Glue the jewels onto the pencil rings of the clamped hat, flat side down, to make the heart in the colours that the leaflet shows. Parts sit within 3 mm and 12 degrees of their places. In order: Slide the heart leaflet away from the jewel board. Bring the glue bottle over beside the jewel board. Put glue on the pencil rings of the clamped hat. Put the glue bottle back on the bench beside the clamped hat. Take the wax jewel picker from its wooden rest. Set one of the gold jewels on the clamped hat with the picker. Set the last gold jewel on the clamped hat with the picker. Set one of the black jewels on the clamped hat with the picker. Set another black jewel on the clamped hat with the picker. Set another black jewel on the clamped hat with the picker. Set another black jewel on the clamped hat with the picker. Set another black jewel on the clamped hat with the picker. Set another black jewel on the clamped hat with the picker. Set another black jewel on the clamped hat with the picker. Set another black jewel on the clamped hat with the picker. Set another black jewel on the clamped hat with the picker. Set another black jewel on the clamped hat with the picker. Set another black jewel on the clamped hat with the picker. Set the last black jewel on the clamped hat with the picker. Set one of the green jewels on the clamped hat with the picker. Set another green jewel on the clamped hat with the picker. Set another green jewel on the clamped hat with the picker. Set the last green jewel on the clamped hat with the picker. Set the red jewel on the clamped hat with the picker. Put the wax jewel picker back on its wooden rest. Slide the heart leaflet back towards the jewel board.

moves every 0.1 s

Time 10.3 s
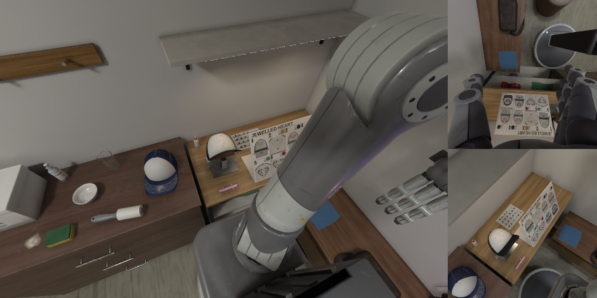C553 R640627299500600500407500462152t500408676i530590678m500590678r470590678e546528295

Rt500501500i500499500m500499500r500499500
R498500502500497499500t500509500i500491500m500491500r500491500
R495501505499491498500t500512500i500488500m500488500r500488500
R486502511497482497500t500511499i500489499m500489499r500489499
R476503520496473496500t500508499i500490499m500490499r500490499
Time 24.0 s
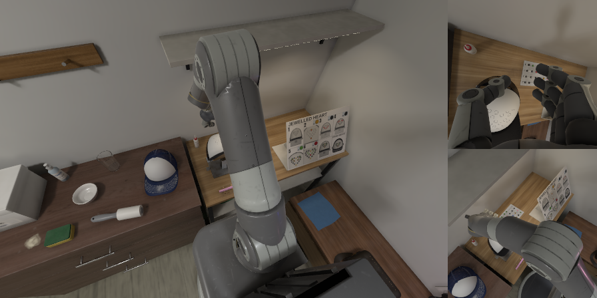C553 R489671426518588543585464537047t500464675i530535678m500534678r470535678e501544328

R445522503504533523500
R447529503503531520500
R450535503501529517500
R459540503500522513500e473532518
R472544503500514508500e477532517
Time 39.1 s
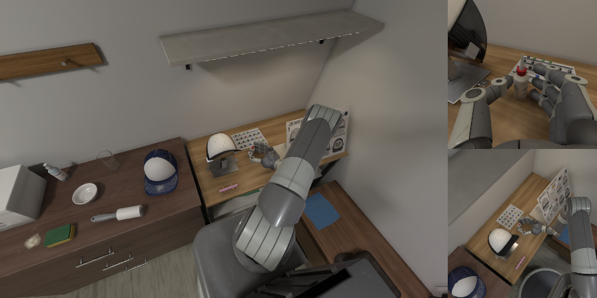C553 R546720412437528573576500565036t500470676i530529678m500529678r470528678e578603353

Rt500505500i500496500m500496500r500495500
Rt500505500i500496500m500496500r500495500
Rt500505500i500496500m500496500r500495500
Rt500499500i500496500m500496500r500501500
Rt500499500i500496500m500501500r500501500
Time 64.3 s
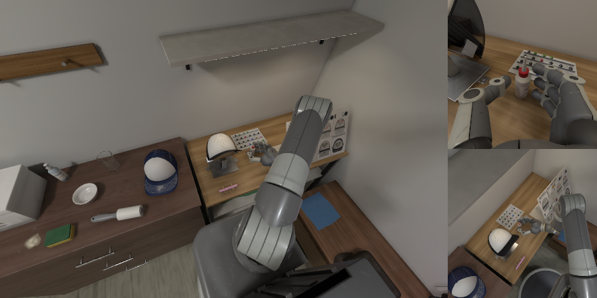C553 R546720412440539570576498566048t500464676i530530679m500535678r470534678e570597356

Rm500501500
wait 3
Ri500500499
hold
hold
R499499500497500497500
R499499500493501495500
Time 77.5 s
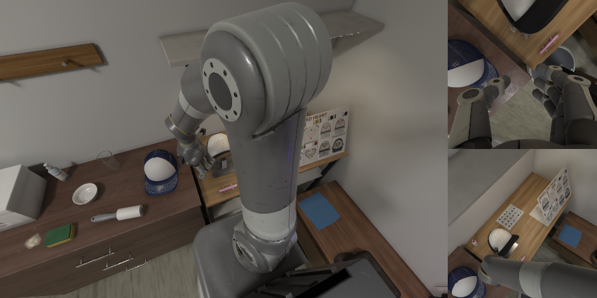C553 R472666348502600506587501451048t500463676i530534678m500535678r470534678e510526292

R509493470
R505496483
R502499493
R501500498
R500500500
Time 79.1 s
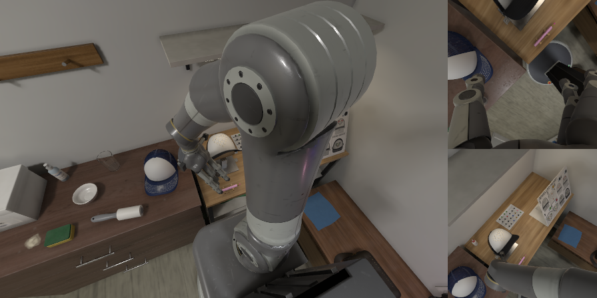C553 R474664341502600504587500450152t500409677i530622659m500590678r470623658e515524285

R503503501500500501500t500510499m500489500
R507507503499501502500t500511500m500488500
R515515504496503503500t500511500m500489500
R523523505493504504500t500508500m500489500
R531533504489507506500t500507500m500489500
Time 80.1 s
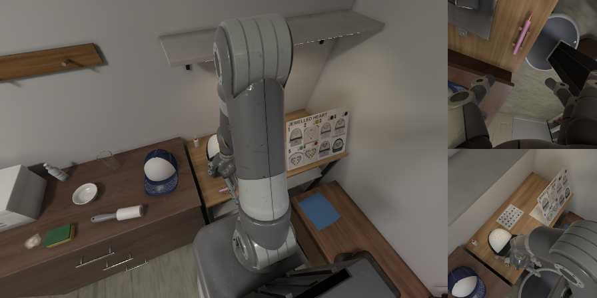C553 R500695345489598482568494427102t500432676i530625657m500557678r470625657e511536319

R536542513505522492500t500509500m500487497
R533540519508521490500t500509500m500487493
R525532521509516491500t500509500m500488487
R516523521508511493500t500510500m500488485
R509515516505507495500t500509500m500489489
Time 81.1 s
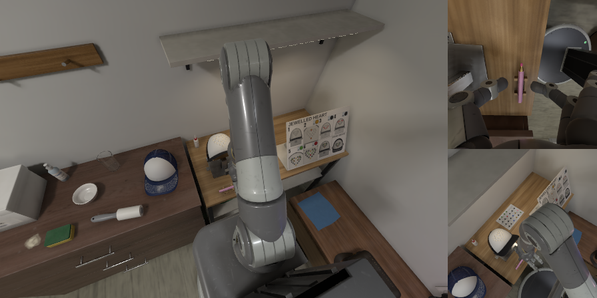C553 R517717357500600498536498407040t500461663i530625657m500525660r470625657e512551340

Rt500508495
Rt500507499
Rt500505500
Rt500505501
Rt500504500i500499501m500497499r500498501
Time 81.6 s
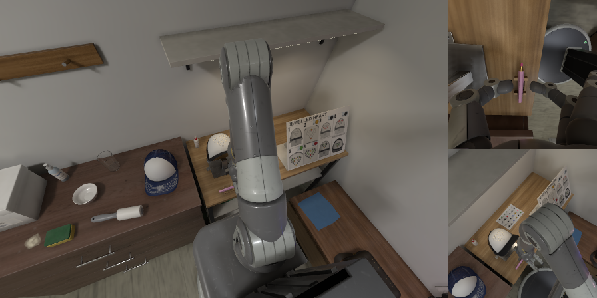C553 R517717357500600498536498407029t500472658i530625657m500524660r470625657e512551340

Ri500499500m500499500r500499500
R500501500t500501499m500497499r500499501
R500506500500500499500t500501500i500501499m500501500r500502499
R501512500i500505496
R501519500i500505496
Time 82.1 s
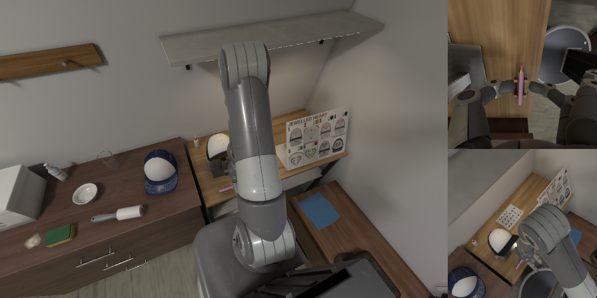C553 R517720357501600498536497407025t500474658i530622659m500523660r470625656e511553342

R501522499
R500520499
R500515500
R500509500
R500505500
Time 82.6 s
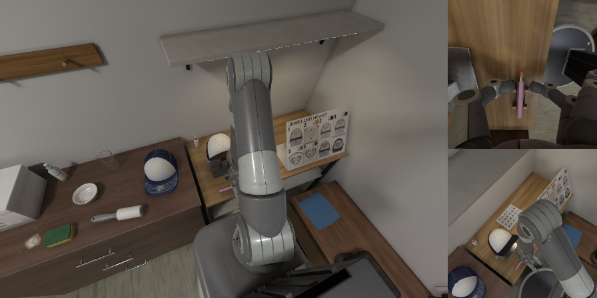C553 R518729357501600498536497407026t500474658i530624658m500523660r470625657e516562350

R500503500
hold
hold
Rt500505500m500496500
Rm500495500
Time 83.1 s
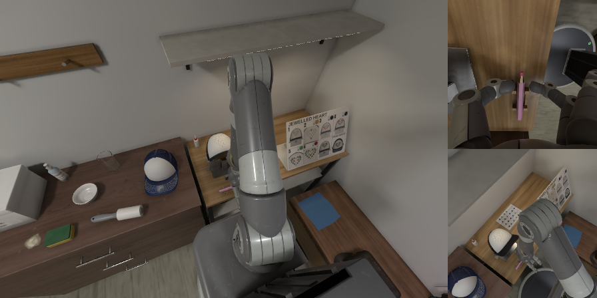C553 R518730357501600498536497407025t500475658i530623658m500523660r470625657e516562351

Rt500505500
Rt500504500m500495500
Rt500503500m500495500
Rt500503500m500495500
Rt500504499m500495500
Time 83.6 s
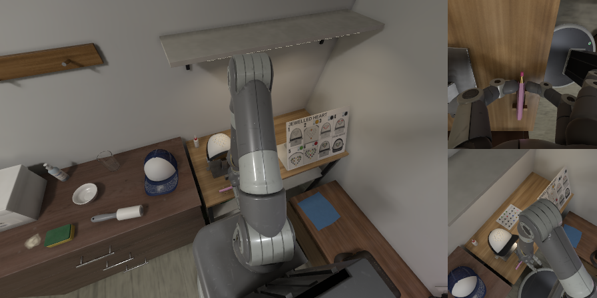C553 R518730357501600498536497407011t500481658i530623658m500515660r470625657e516562351

Rt500504499m500495500
Rt500501499m500499500
Rt500502498i500500499m500496497r500498501
Ri500498502m500496497r500496503
Rt500503499i500497502m500494497r500496504
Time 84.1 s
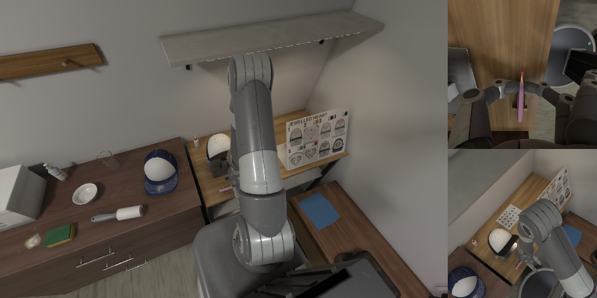C553 R518730357501600498536497407005t500483657i530621660m500512659r470623659e516562351

Ri500498501m500496499r500494505
Ri500499501r500493505
Rt500503499i500501500m500495498r500494505
R501499500t500504498i500501499m500493497r500493505
R504493501500502500500t500505498r500493505
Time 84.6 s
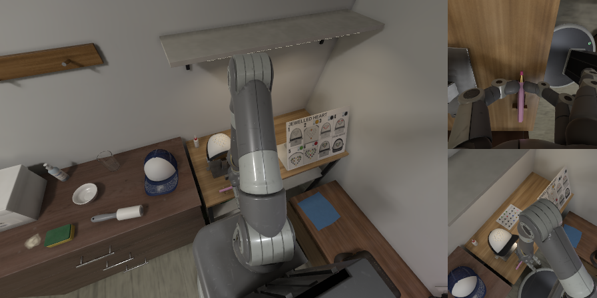C553 R518730357501600498536497407004t500483658i530616664m500511660r470615665e516562350

R509486503499506500500i500496503m500492496r500495503
R523481507499513499500t500506497i500494504m500491495r500495503
R539479512498521499500t500506497i500493505m500490494r500495503
R551482517497531499500t500507497i500494504m500489494r500494504e509493495
R558488519497539499500i500494504m500488493r500494504e512503503
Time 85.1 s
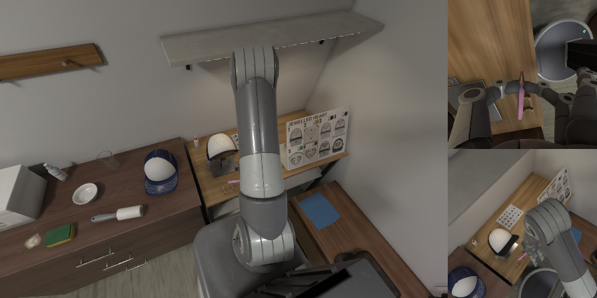C553 R534720362501600495504495400004t500484658i530610669m500511660r470606671e518556346

R561497519496542500500t500508496i500495503m500487493r500494503
R559505518497541501500i500495503m500486492r500496502
R550512515497532502500
R538515511498520502500i500495502r500496502
R523514507499511501500
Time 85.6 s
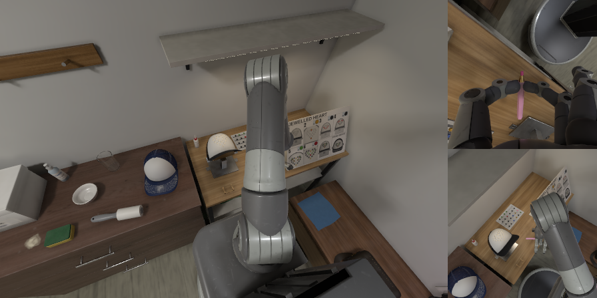C553 R562723371493599490443488419004t500484658i530603673m500511660r470600674e528567354

R510511503500505500500i500496502r500496502
R503506501i500494502r500497501
hold
hold
hold
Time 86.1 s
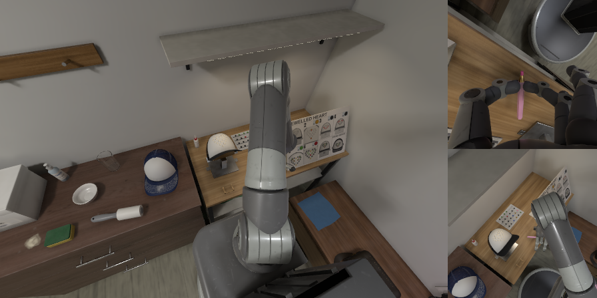C553 R565726372492599490439488422004t500484658i530594676m500511660r470595676e531570356

R503506498502501502500
R506511497504502504500
R505511497
R502508499
R498505500
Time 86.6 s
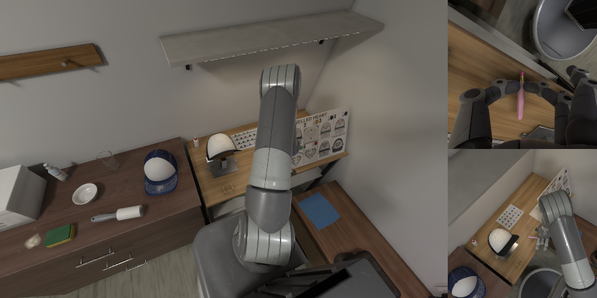C553 R566731371489599494438488422004t500484658i530594676m500511660r470595676e539572356

R499503500t500506497m500489494
Rt500502499m500496498
Rt500499500m500501500
Rt500498500m500502500
Rt500496500m500504500
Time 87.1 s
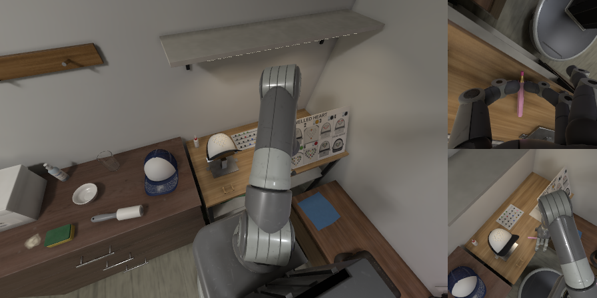C553 R566732371489599494438488422006t500483658i530594676m500513660r470595676e539573357

Rt500495500m500505500
Rt500491500i500513493m500511500r500514492
Rt500493500i500517491r500520489
Ri500522487r500520488
Rt500498500m500502500r500517488
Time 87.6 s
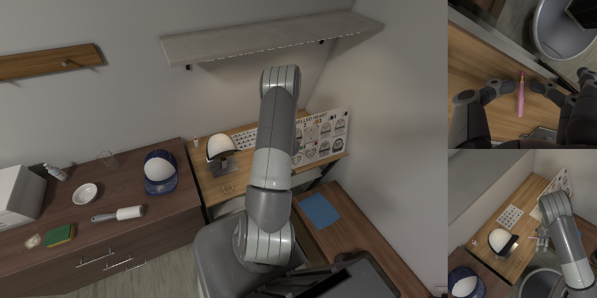C553 R566732371489599494438488422025t500475658i530613665m500523660r470614665e539573357

Ri500511493r500511491
Ri500508494r500508494
Ri500506495
Rr500502498
hold
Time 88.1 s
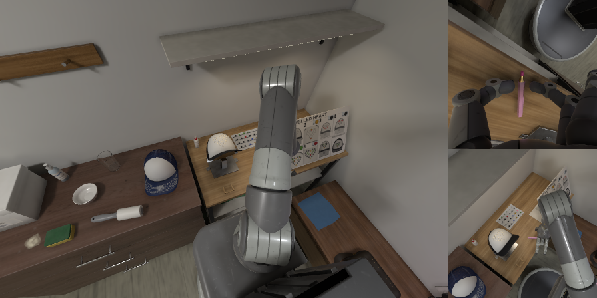C553 R566732371489599494438488422026t500474658i530624658m500523660r470623658e539573357

hold
R499495501501494500500r500505496e503494496
R497489502501487500500r500505496e500489494
R494483505502476499500
R489481508502465499500
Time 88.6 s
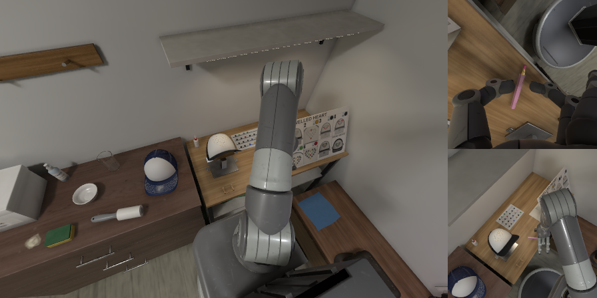C553 R564726372491599493462491408026t500474658i530624657m500523660r470624657e538568354

R488483509502459499500
R489487508502456499500
R490490507502455500500
R490492506502455500500e501491492
R491494506502455500500e503492493
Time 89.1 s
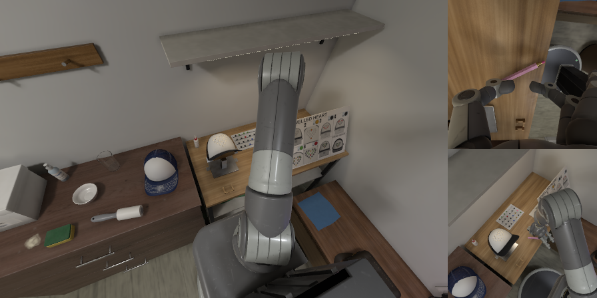C553 R559720376499600493545495411026t500474658i530624657m500523660r470625657e535561350

R492495505501455500500e504494495
R492496506501455500500e505494495
R492497505501455500500
R492498505501455500500
R492498505501455500500
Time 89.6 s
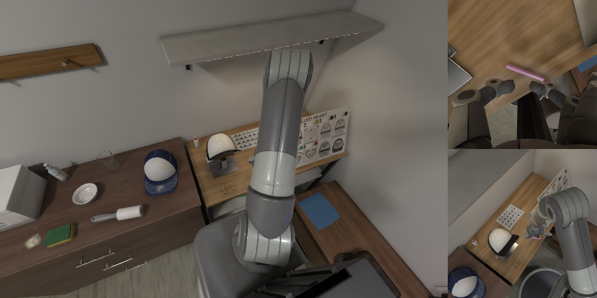C553 R554718380504600497598495478026t500474658i530624657m500523660r470625657e537558347

R493499505501455500500
R493500505501455500500
R493502506501456500500
R492503507502456499500
R493505507502460499500
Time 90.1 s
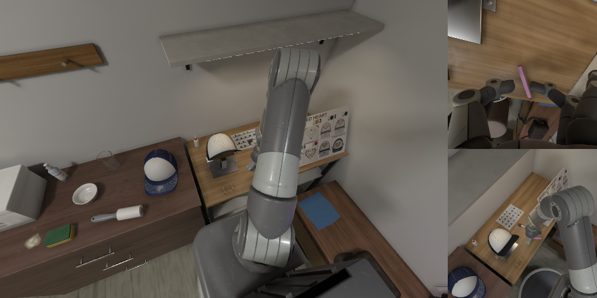C553 R550719383506600503580494560026t500474658i530624657m500523660r470625657e540558346

R494507507502466499500
R497510506501480500500
R498510504501493500500
R499506502
R500501500500500500500
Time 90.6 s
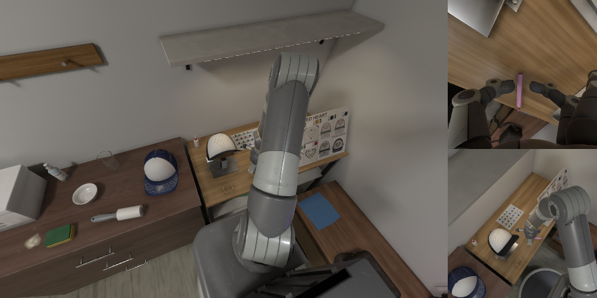C553 R549723385505600506561492579026t500474658i530624657m500523660r470625657e542561349

hold
R500500500
hold
hold
hold
R501504500
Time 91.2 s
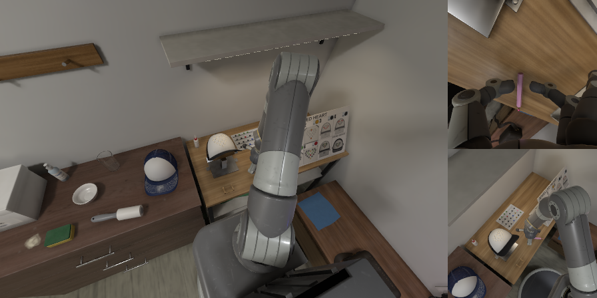C553 R549723385505600506561492579026t500474658i530624657m500523660r470625657e542561349

R501509500500501500500
R501513500
R500515500
R500514500
R500511500
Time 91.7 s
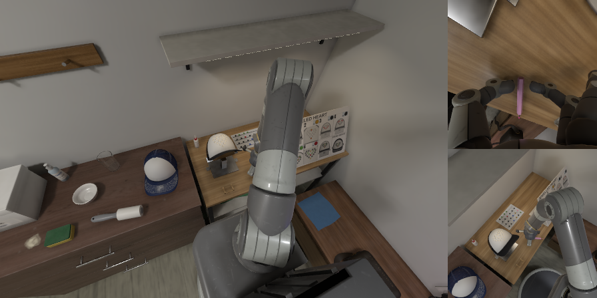C553 R549730385505600506562493578026t500474658i530624657m500523660r470625657e541567353

R500506500
R500504500
hold
hold
Rt500504500m500495500
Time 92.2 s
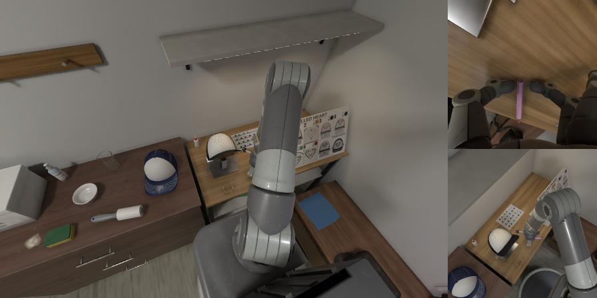C553 R549732386505600506562492578026t500474658i530624657m500523660r470625657e541568354

Rt500505500
Rm500495500
Rt500504500m500494500
Rt500503500m500494500
Rt500503500m500494500
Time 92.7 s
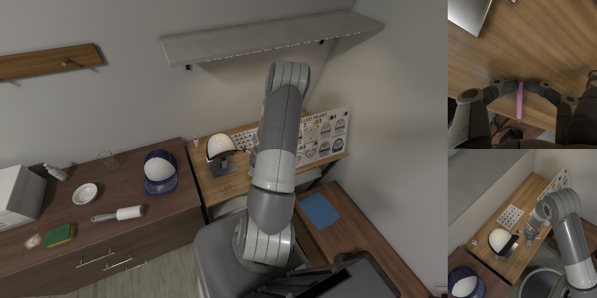C553 R549732386505600506562492578011t500480658i530624657m500515661r470625657e541568354

Rt500504500m500494500
Rt500504500m500494500
Rt500504500m500494500
Rt500502498i500499501m500495497r500499501
Ri500495504m500495496r500496503
Ri500493506r500495504
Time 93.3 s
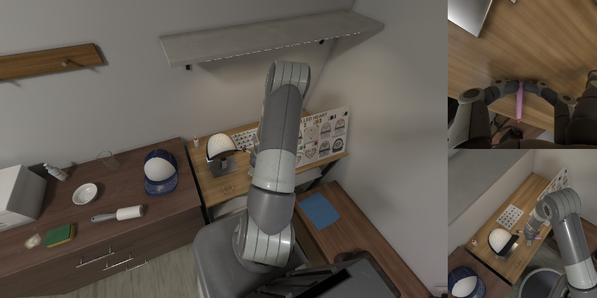C553 R549732386505600506562492578005t500482658i530623658m500510660r470624658e541568354

Rt500504498i500493506m500494497r500495504
Ri500494505r500493506
Rt500505498i500494504m500494497r500492506
R500500500i500495503m500493496r500493505
R500496500t500505498i500495504m500492496
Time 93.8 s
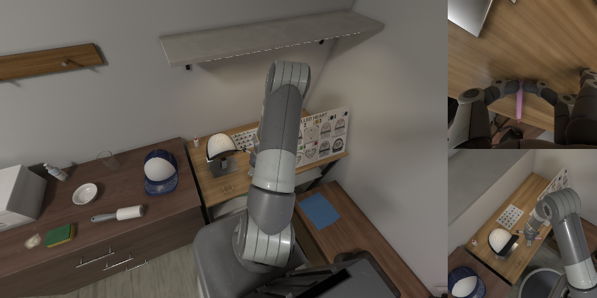C553 R549732386505600506562492578004t500483657i530613666m500510660r470613666e541568354

R500492501501500500500t500506498i500494504m500491496r500495503
R499488507504501500500i500493504m500490495r500494504
R498484515508503501500t500506497i500496502m500489494r500493504
R497477530514506502500t500507496i500495503r500493504
R496473541520508504500i500495503m500488493r500494503
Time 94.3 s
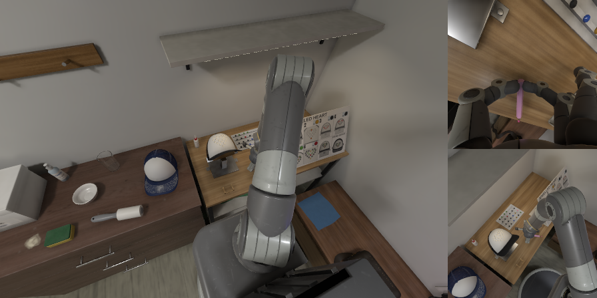C553 R548724393504598518566484573003t500483658i530606671m500510661r470605671e540562350

R496470544524509506500t500508496i500494503m500487492r500495503e502487489
R498469541526509507500i500495503r500495503
R501470534527509509500t500508495i500495502m500486491r500495503
R503472529527509510500
R505475523527508512500i500496502r500496501
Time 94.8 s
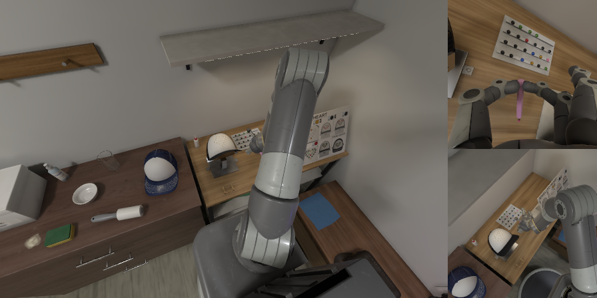C553 R548707415499580561580465548003t500483658i530597675m500510661r470598675e545558345

R504477519526506513500
R506478517526505515500
R507481515526504517500
R508484514525502519500
R508488515524500520500e556548496
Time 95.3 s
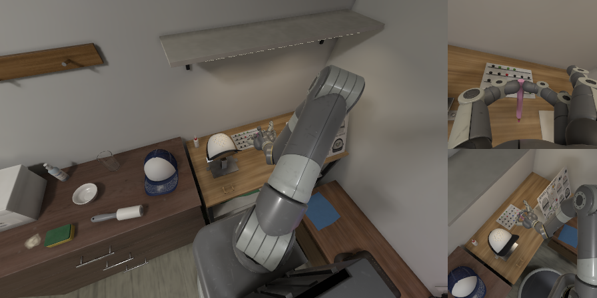C553 R551695425488542590593473525003t500483658i530595676m500510661r470595676e570570343

R507494517523498521500e553558496
R505500519522496520500e547564496
R503506519517495517500
R500511516512495513500
R499511510508497509500
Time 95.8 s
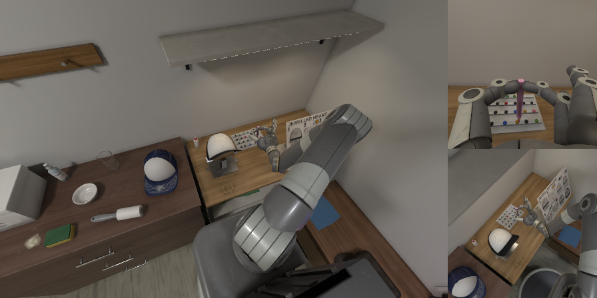C553 R552695435475505597597496525003t500483658i530595676m500510661r470595676e590598342

R500510504504498505500
R501506501502499502500
hold
hold
hold
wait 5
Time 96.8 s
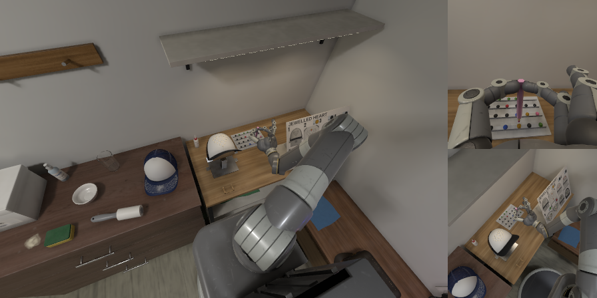C553 R553697436473500596596500527003t500483658i530595676m500510661r470595676e592605342

R500502499
R501503499
R501505499
R500506500
R500506500
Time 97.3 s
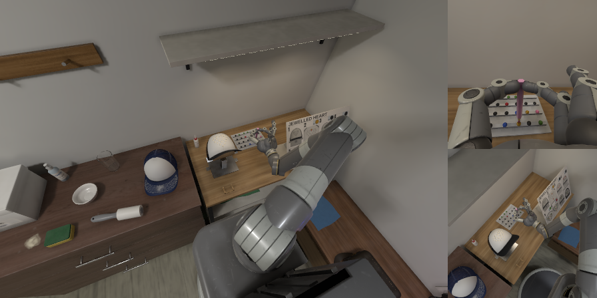C553 R553699436473500596596500527003t500483658i530595676m500510661r470595676e593607342

R500506500
R500504500
hold
hold
R500500500
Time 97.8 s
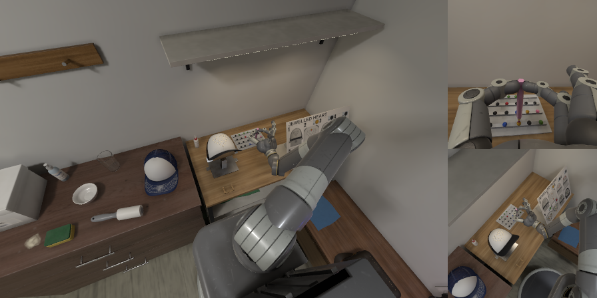C553 R553700436473500596596500527003t500483658i530595676m500510661r470595676e593608342

R500497499
R500494500
R500492500
R500494500
R500496500
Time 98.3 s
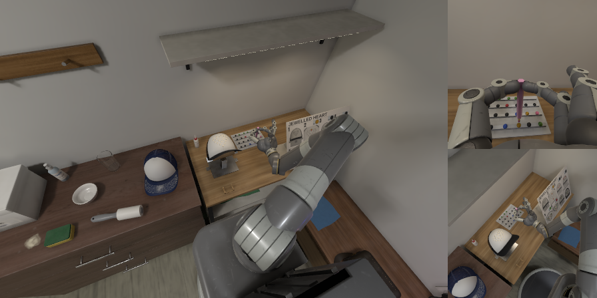C553 R553697436473500596596500527003t500483658i530595676m500510661r470595676e593605342

hold
hold
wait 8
R500503499
R500507499
R501508499
